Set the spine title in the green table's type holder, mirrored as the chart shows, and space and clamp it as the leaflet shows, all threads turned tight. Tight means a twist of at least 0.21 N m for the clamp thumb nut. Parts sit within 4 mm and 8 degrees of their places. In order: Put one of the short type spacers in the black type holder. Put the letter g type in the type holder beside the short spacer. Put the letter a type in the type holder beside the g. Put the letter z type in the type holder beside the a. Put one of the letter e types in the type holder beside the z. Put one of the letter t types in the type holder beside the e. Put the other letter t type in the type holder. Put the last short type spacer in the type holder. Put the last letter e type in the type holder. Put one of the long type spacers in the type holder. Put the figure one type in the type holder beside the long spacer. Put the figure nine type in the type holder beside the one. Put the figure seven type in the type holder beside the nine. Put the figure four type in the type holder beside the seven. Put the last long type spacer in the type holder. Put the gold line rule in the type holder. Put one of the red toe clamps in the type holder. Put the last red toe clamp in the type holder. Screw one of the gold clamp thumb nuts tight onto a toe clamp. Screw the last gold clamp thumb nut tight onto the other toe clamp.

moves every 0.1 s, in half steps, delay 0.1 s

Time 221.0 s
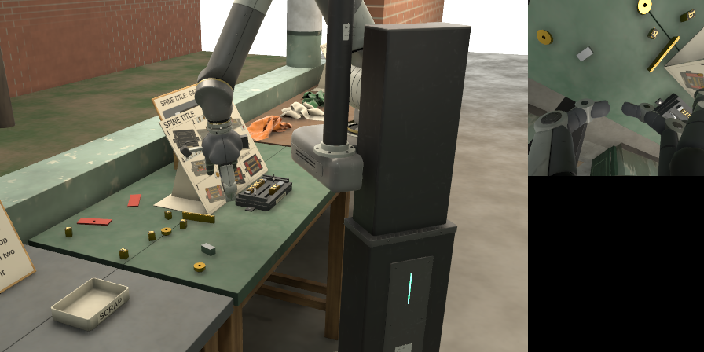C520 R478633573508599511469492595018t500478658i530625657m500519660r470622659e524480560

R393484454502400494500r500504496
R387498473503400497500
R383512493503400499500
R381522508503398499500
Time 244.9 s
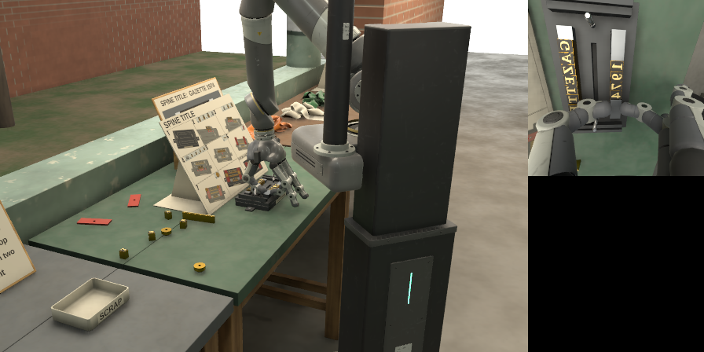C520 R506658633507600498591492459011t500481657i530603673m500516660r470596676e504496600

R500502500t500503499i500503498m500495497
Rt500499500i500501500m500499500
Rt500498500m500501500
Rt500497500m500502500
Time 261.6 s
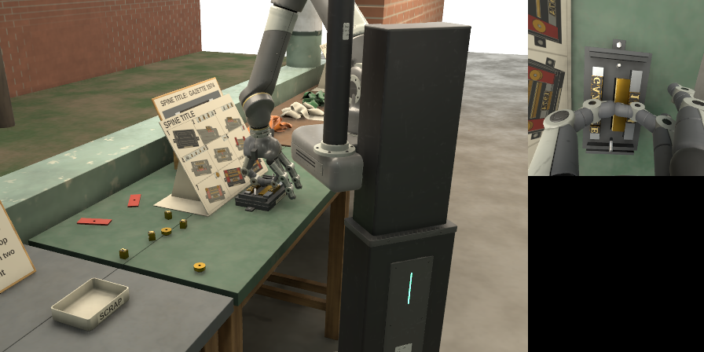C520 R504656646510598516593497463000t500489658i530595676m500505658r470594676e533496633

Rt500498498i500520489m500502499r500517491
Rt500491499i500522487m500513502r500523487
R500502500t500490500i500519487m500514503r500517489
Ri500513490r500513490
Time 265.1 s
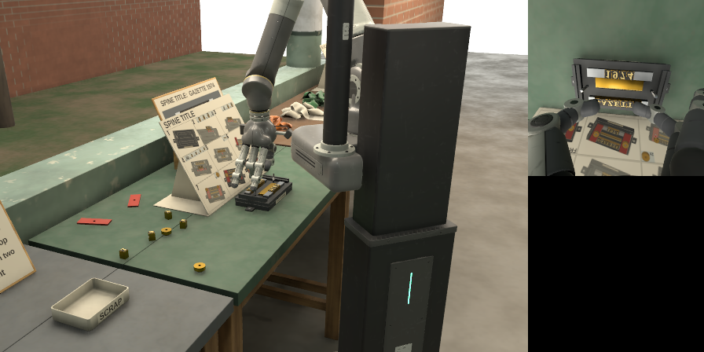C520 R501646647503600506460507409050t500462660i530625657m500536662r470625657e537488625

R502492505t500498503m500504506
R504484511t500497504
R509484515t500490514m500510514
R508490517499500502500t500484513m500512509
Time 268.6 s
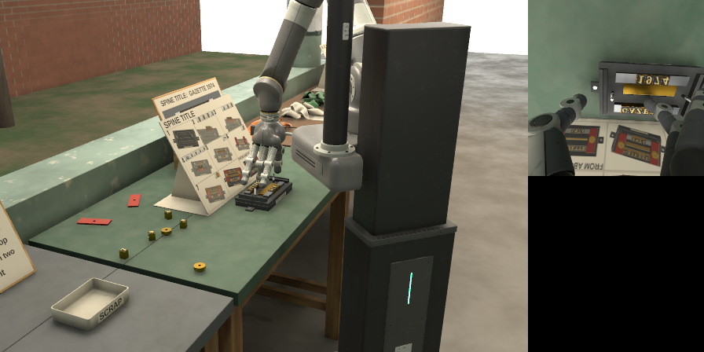C520 R507652661500600500459500409100t500437676i530625657m500560678r470625657e547494638

R500508500
R500506500
R503502499
R504500500
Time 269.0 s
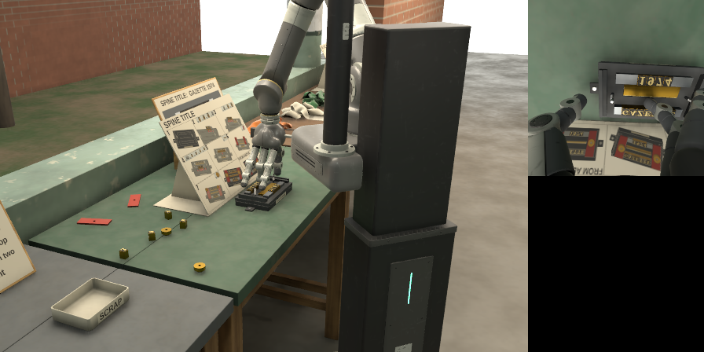C520 R507653661500600500460500409100t500437676i530625657m500560678r470625657e546496639

R504500500
R503500497
hold
hold
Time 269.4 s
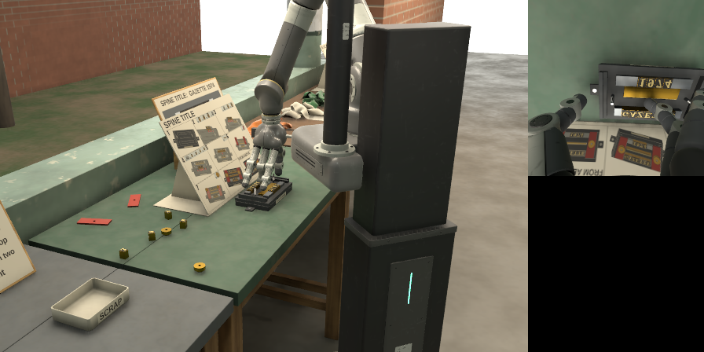C520 R508653660500600500460500409100t500437676i530625657m500560678r470625657e546495639

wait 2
R502502501
R503502499m500501500
R505502498
hold
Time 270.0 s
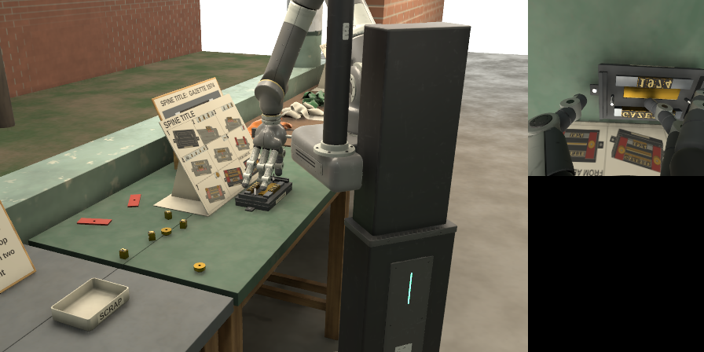C520 R508653660500600500459500409100t500437676i530625657m500560678r470625657e546495639

hold
hold
R503498497
R503494497
R503494497
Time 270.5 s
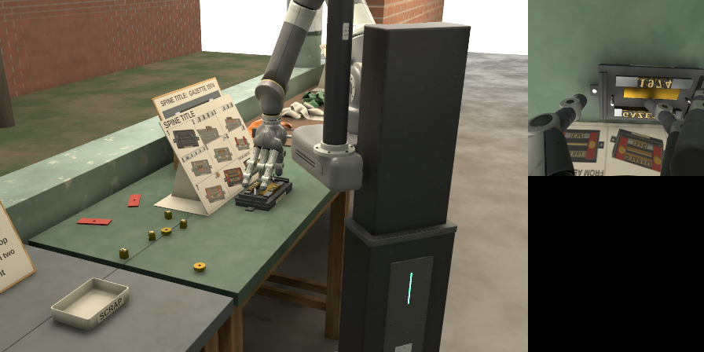C520 R508653660500600500459500409101t500437676i530625657m500561678r470625657e546495639

R503494497
R505494498
R505492498
R508494497
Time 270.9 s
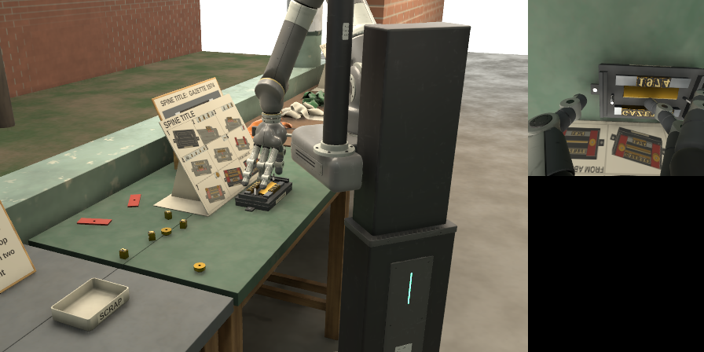C520 R508652660500600500459500409101t500437676i530625657m500561678r470625657e547494638

R509494495
R509494495m500500501
R509496495
R508496497
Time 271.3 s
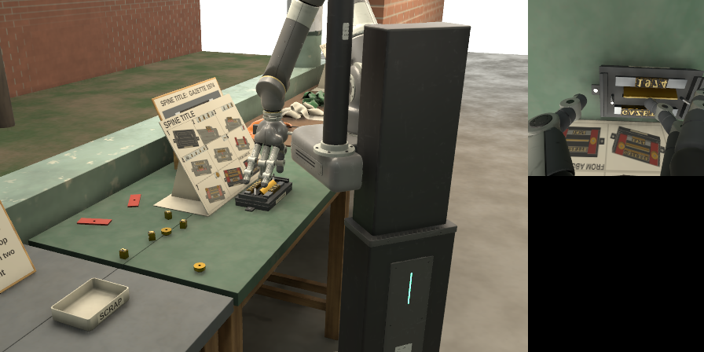C520 R509650660500600500459500409101t500437676i530625657m500561678r470625657e548493637

R508496497
R508496497
R508496497m500499500
R506496496
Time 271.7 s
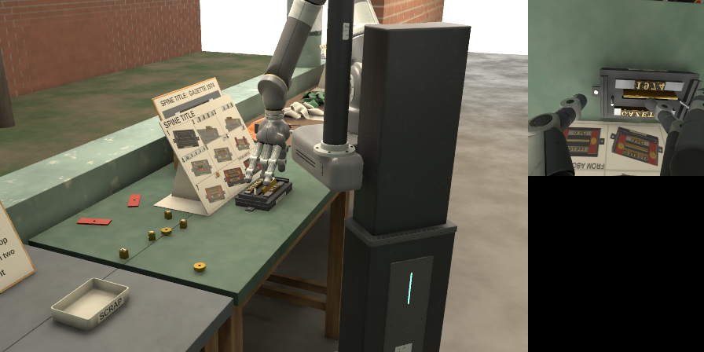C520 R511649659500600500459500409101t500437676i530625657m500561679r470625657e550492637

R505498498
R505498498
R505498498
hold
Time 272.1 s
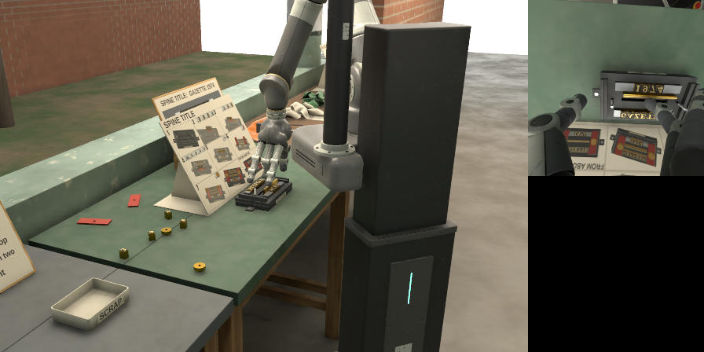C520 R512649658500600500460500409101t500437676i530625657m500561679r470625657e550491636

Rm500500499
hold
hold
hold
R497492501
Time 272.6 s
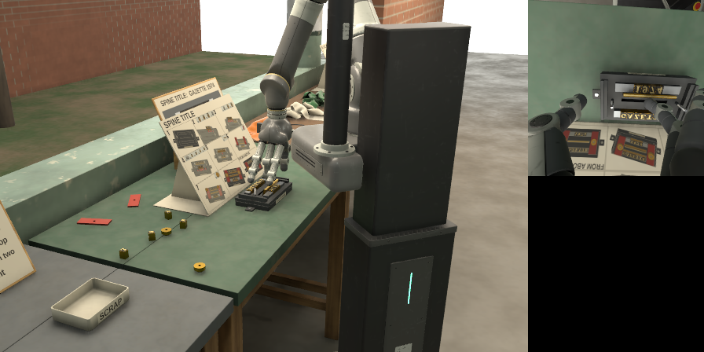C520 R512649658500600500460500409100t500437676i530625657m500560678r470625657e550491636

R497482503m500498501
R497468501500504500500t500501500m500499501
R498458499500510500500t500504500m500495500
R500468496500536500500t500505500e499478467
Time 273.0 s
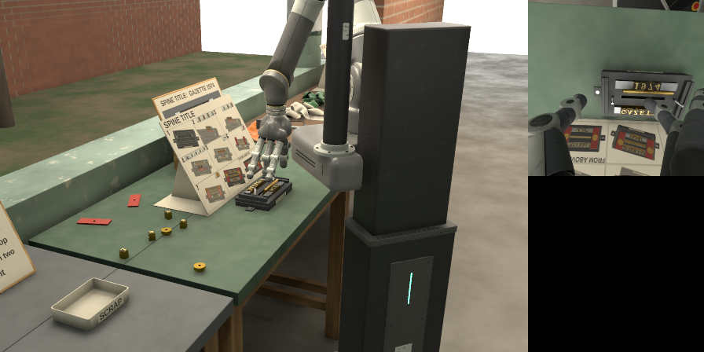C520 R512645659500600500458500409099t500437676i530625657m500560678r470625657e552489633

R501484494500564500500t500508500m500492500
R499494491500584500500t500510500m500488497
R502496490500594500500t500509500m500488494
R502494490500598500500t500507500m500488489
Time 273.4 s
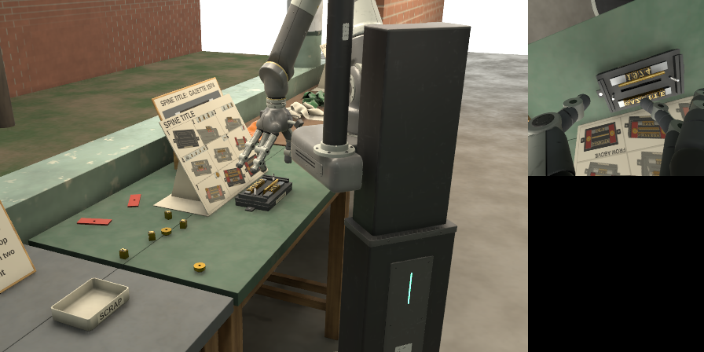C520 R512640657500600500423500436083t500444676i530625657m500551677r470625657e550485627

R502494490500598500500t500509492m500487485
R502496490500596500500t500511487m500489489
R500498489500596500500t500512483m500490494
R500498489500598500500t500511488m500491498
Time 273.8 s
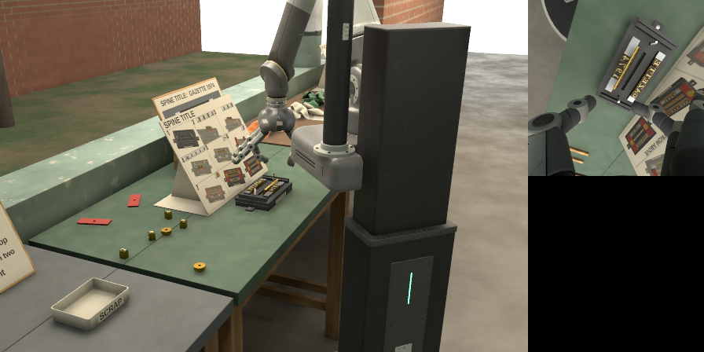C520 R512639655500600501400500507053t500456670i530625657m500533662r470625657e545483621

R499500491499598502500t500508493m500491499
R499500491499596502500t500505498m500495500
R499500491500596500500t500504500m500495500
R497502492500596500500t500505502m500495500
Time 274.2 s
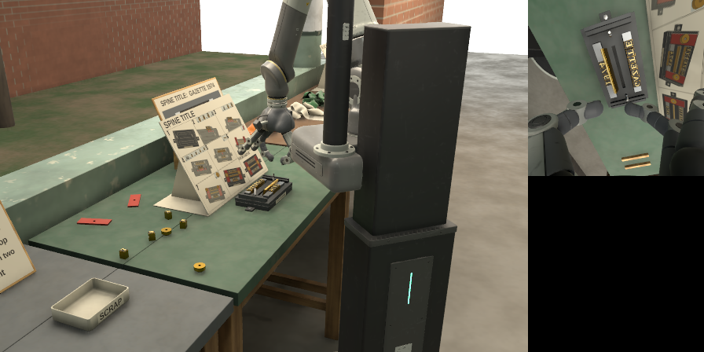C520 R512639653500600500433500574031t500468656i530625657m500523660r470625657e540482616

R497504492500596500500t500506501
R499504493500598500500t500501500m500499499
R497504492500598500500t500504498i500498501m500493497r500497503
R497506492500596500500t500503500i500500499m500499500r500501500
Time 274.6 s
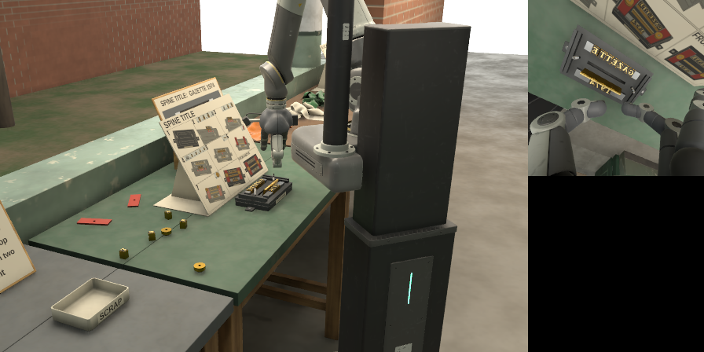C520 R512639651500600500503500600022t500473658i530625657m500519660r470625657e533482612

R497506492500596500500t500505500i500501499
R497506492500596500500t500505501r500501499
R497506492500598500500t500502499i500500501m500497499r500499500
R496508489500598500500t500506497i500493506m500488495r500497503
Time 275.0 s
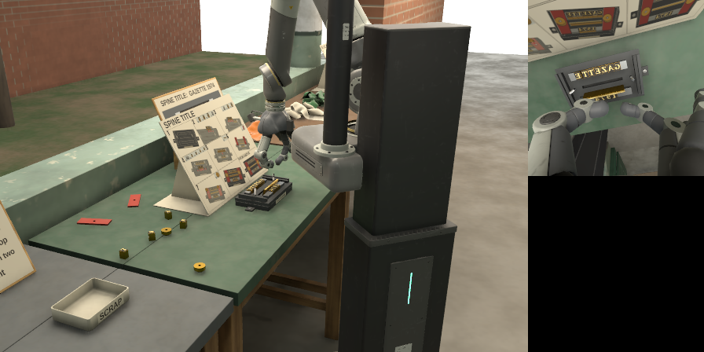C520 R511641650500600500571500570016t500477658i530625656m500517659r470624658e526484607

R494510489500596500500t500501500i500499501m500498500r500502498
R494512489500592500500t500501501i500503497m500505502
R493514486500586500500i500505496
R494518484500570500500i500504496
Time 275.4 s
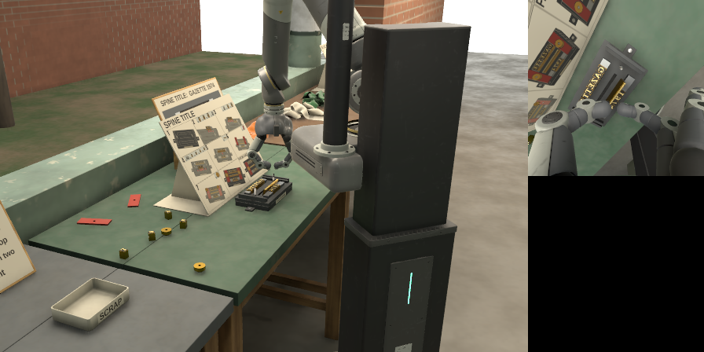C520 R510643647500600500600500503010t500480657i530621660m500513659r470623658e519486602

R494520484503552499500i500502498
R495520487503530499500
R498516490500514500500
R500510496
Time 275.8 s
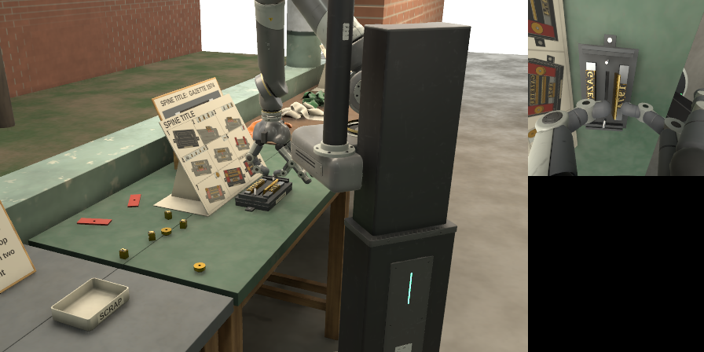C520 R508647644500600501592500461014t500480658i530624657m500518660r470625657e512490599

hold
hold
hold
hold
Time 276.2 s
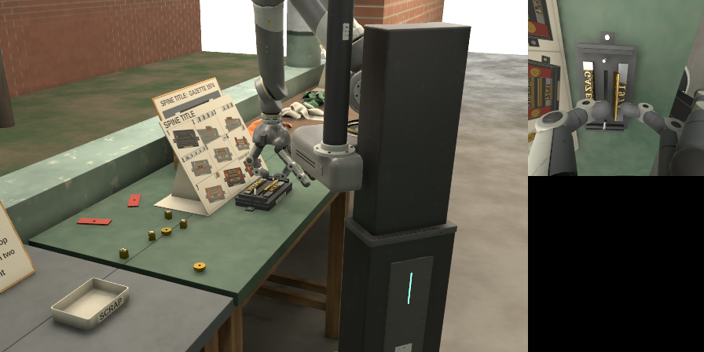C520 R508648643500600500591500460014t500480658i530625657m500518660r470625657e512490600

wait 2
R497500503t500496500m500504500
R494502504
R497506503
R500510500m500502500
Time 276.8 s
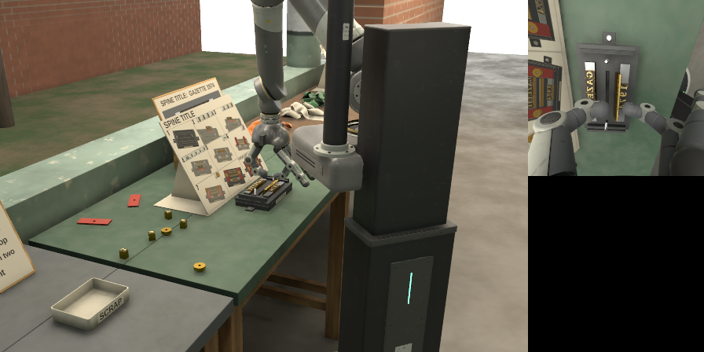C520 R507649644500600500591500460020t500477658i530625657m500521660r470625657e511491600

R502516501
R500520500
R498518499
R500516500
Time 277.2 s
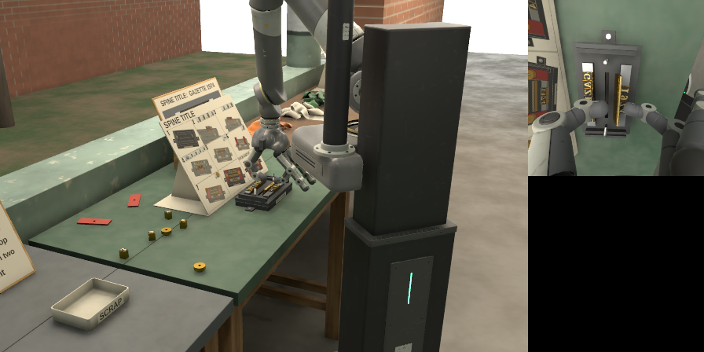C520 R507653644500600500591500460023t500476657i530625657m500522660r470625657e510493603

R500512500
R502506501
R500502500
hold
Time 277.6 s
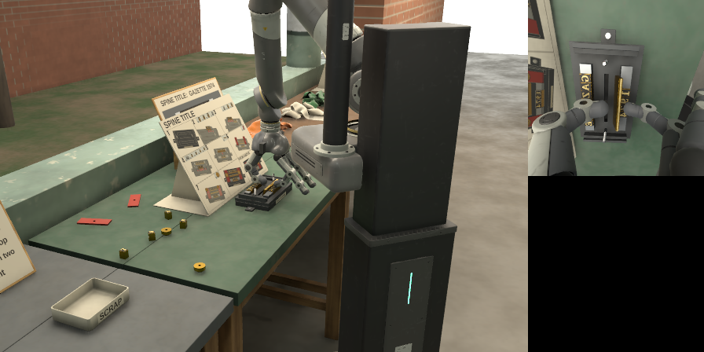C520 R507655644500600500591500460023t500476658i530625657m500522660r470625657e509494606

hold
Rt500505500m500496500
Rm500495500
Rt500505500
Rt500504500m500495500
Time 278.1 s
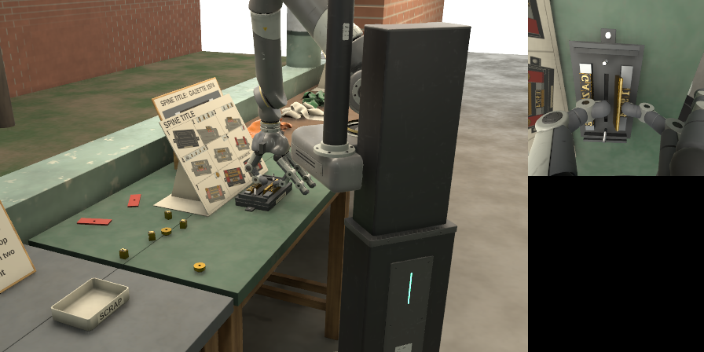C520 R507655644500600500591500460015t500480658i530625657m500519660r470625657e509494606

Rm500495500
Rt500503500m500495500
Rt500503500m500495500
Rt500504500m500495500
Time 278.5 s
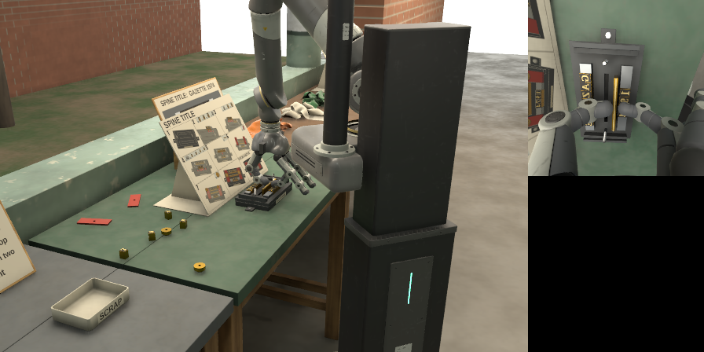C520 R507655644500600500591500460006t500483658i530625657m500513660r470625657e509494606

Rt500504500m500495500
Rt500500499m500499500
Rt500504497i500497503m500491495r500496503
Rt500510493i500493506m500483488r500493506
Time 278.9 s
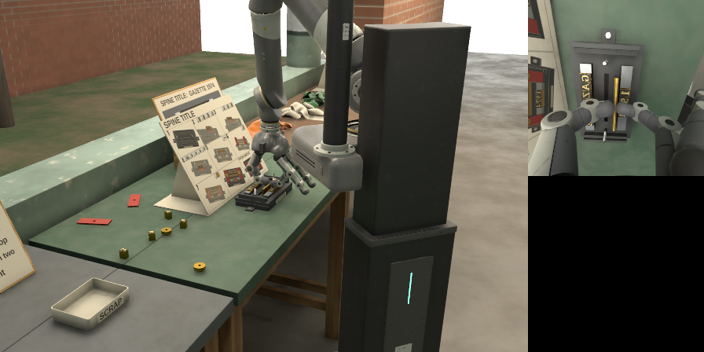C520 R507655644500600500591500460002t500485658i530625657m500510660r470625657e509494606

Rt500514491i500493506m500478484r500493506
Ri500492506r500492506
Rt500515491i500492506m500477484r500492506
Ri500492506r500492505
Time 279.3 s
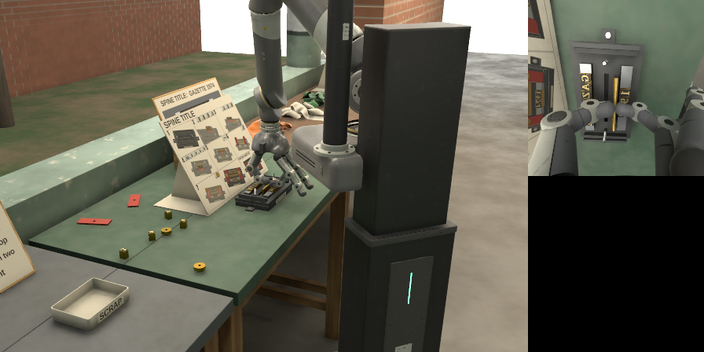C520 R507655644500600500591500460000t500486657i530616664m500509659r470615664e509494606

Ri500492505r500492505
Ri500492505r500492505
R500498500i500493504r500492505
R499494502i500493504r500492505
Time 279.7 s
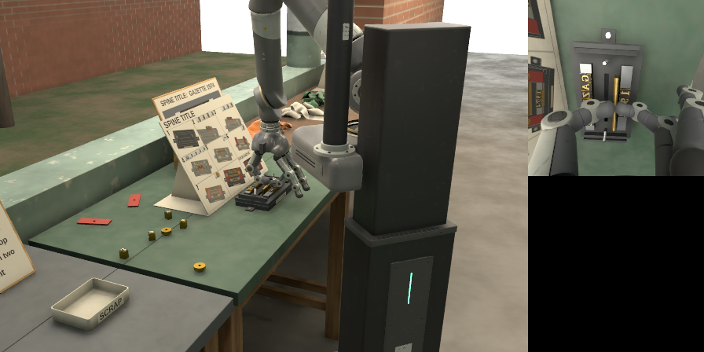C520 R507655644500600500591500460000t500487657i530606671m500509660r470605671e509494606

R494494504497500501500i500494503r500492504
R487496505495500502500
R487498505495500502500i500496502r500496502
R487498505495500502500
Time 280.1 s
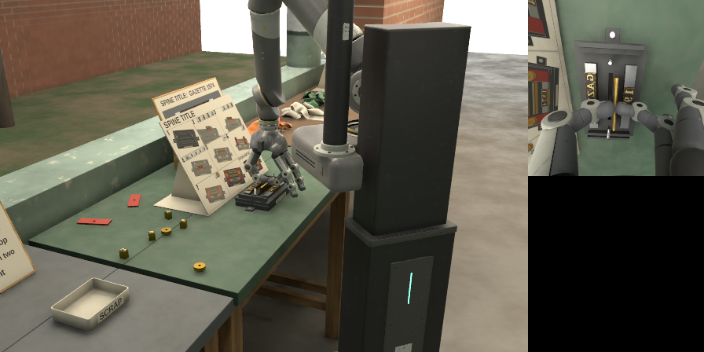C520 R505654645499600498591500460000t500487657i530599674m500509660r470597675e509494605

R489498504497500503500
hold
hold
hold
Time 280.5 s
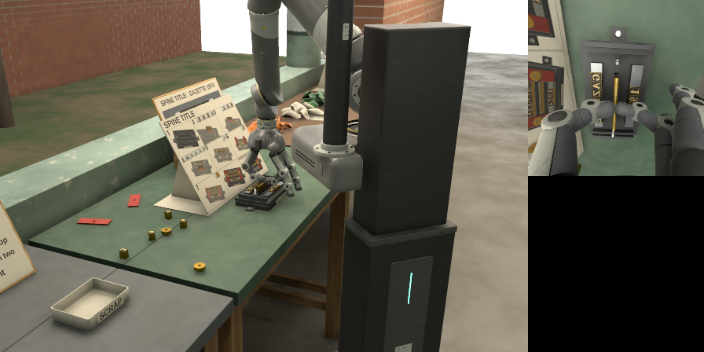C520 R504654645498600496591500460000t500487657i530597676m500509660r470595676e509495606

hold
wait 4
R500502500
R500504500498500499500
R500504500
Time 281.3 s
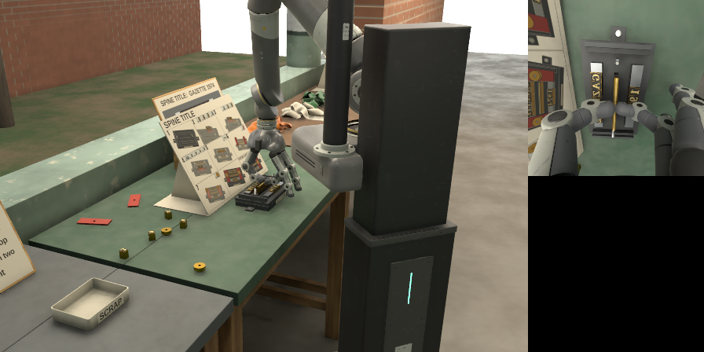C520 R504654645498600496591500460000t500487657i530597676m500509660r470595676e509495606

R499504502
R501504503
R502502505
R501502503504500500500
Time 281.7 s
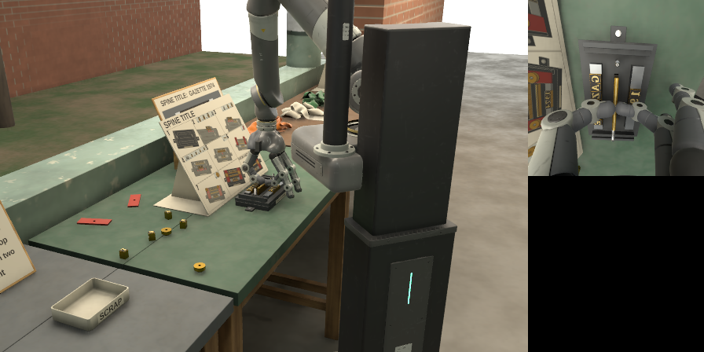C520 R504655645498600495591500460000t500487657i530597676m500509660r470595676e508496607

R500504500507500499500
hold
hold
R500500500
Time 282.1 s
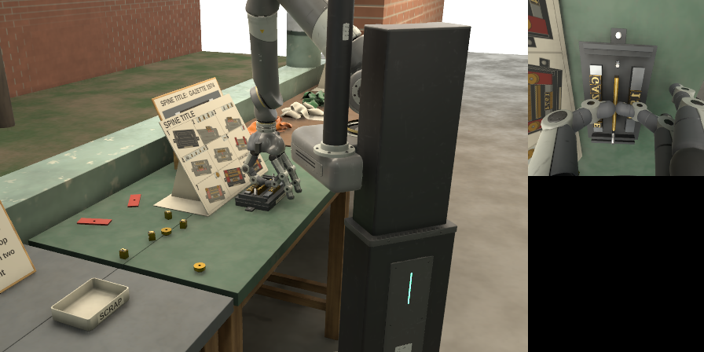C520 R504656646499600498591500459000t500487657i530597676m500509660r470595676e507496607

hold
Rt500511494i500499500m500481488r500499500
R500500500t500504498m500493496r500499500
Rt500499500i500501500m500501500r500501500
Rt500498500i500501500m500502500r500501500
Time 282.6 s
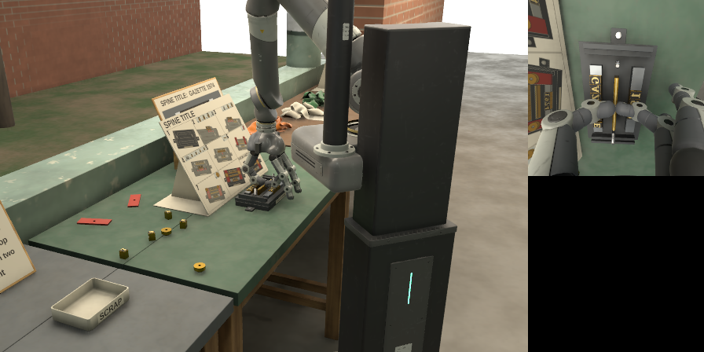C520 R504656646499600498591500460000t500487658i530596676m500509660r470594677e507496607

Rt500496500m500504500
Rt500495500m500505500
Rt500493500i500513492m500507500r500514492
Rt500493500i500516490m500507500r500521487
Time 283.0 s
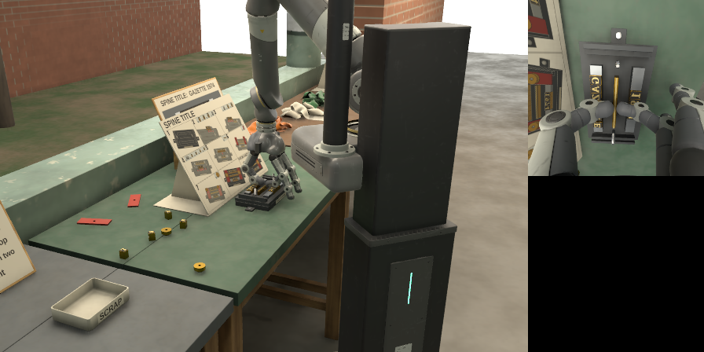C520 R504656646499600498591500460005t500484657i530597676m500512660r470596676e508496607

Rt500494501i500516490m500506501r500520487
Ri500515490m500505501r500515489
Rt500497501i500512491r500509493
Rr500506495
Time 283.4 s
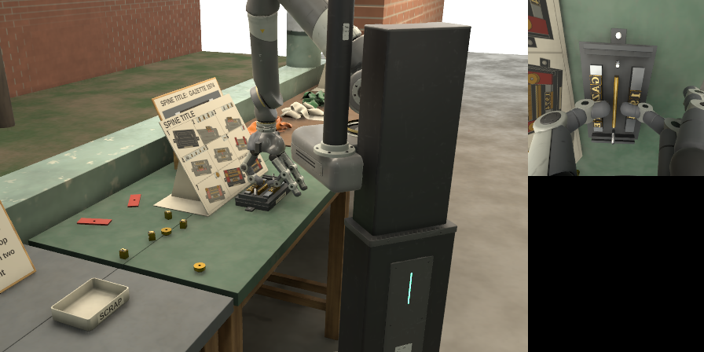C520 R504656646499600498591500460016t500478657i530616664m500517659r470618662e508496607

Rt500498502i500504496
Rm500502502r500502498
Ri500502498
Rt500499502i500505496
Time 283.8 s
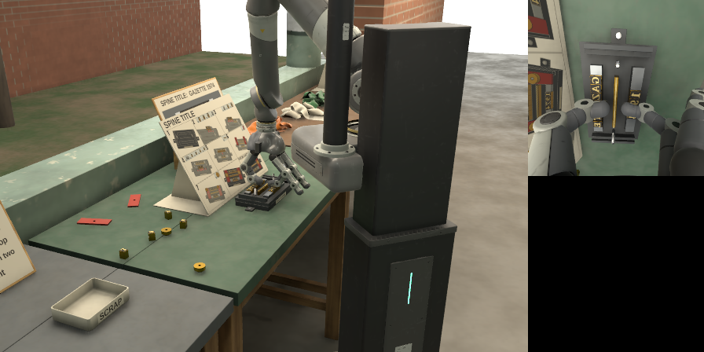C520 R504655646499600498591500460017t500478657i530622660m500519659r470624658e508496607

hold
Ri500502498m500501502
Rt500500502
Rt500500501
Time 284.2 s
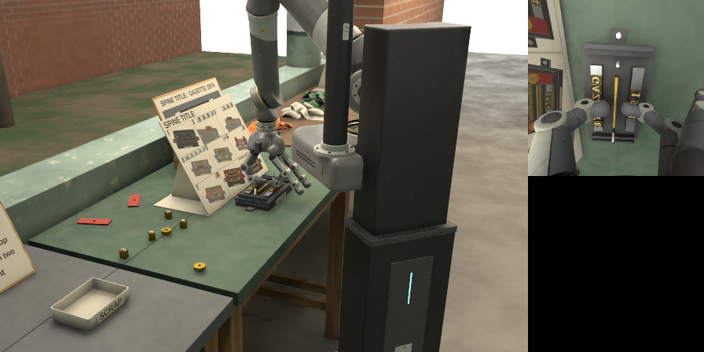C520 R504655646499600498591500459017t500478658i530625657m500518660r470624657e508496607

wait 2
Rm500501501
hold
Rt500501500
hold
Rm500500501
hold
R500488500
R498470499500498500500t500498500m500503501
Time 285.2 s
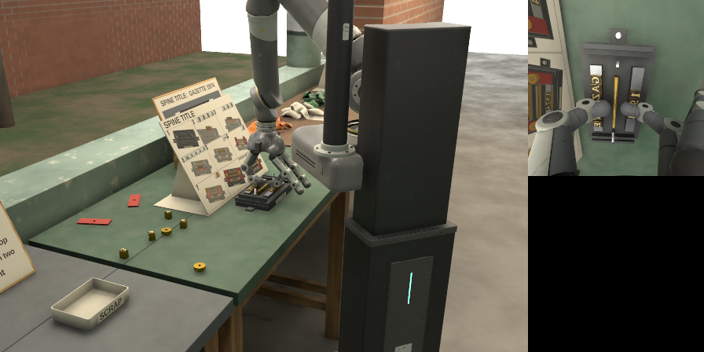C520 R504655646499600498591500460015t500479658i530625657m500517660r470624657e508496607

R486446492500482500500t500499500m500502500
R469430480501460498500t500499499m500502499
R452418471501434498500t500497499m500503499
R435412463500414500500t500498500m500502500
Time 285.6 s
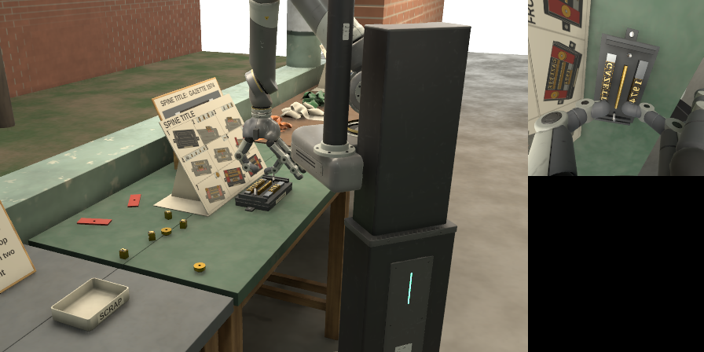C520 R499642643499600498598500480018t500478658i530625657m500520660r470624657e512489597

R429408458500406500500t500495500m500505500
R427408458501406498500t500498500m500502500
R426410455501408498500t500495500m500505500
R425412452499410497500t500498500m500501500
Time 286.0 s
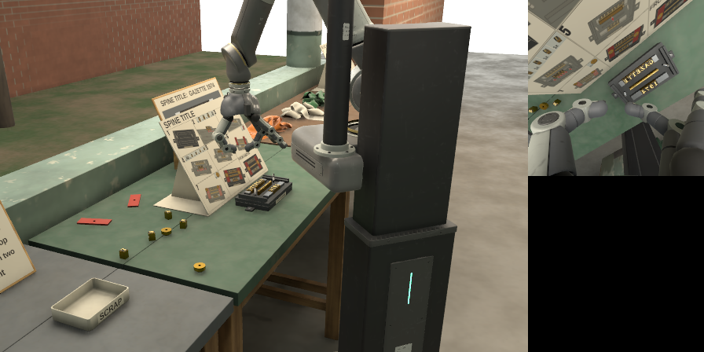C520 R484622634500600499587500549026t500475658i530625657m500524660r470624657e524479585

R426412450499414497500t500496500m500503500
R424414448500416500500
R421418446500416500500
R418422447498416499500
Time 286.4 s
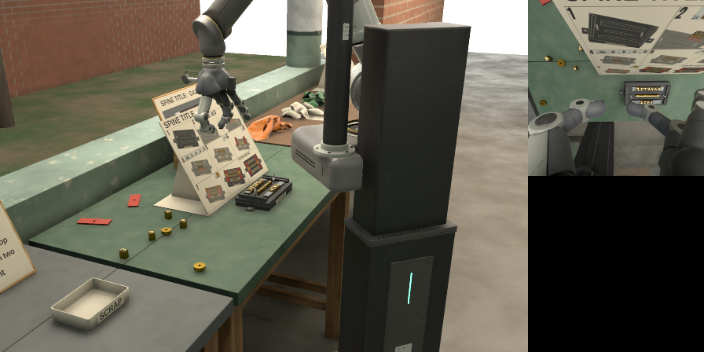C520 R467603623501600501539499592032t500471657i530625657m500527660r470624657e533475580

R407438449498410499500
R396458453500404500500
R388484461500400500500e433530499
R385510470498400499500e417542506
